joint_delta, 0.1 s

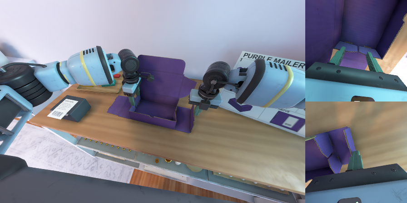R joints 122 36 -96 100 -89 85 -108, 516 -161 73, 0 0 -100, -13 -99 0, 0. L joints 117 30 -89 88 87 -89 -39, 565 151 78, 2 0 -100, -99 12 -2, 64. Torso joints 371. Base. Head 8 48. Camera 204 10 471, 66 9 -74, 13 -99 0

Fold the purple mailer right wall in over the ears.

R487454501470492492516500 L488500494497502505495501 B500500500
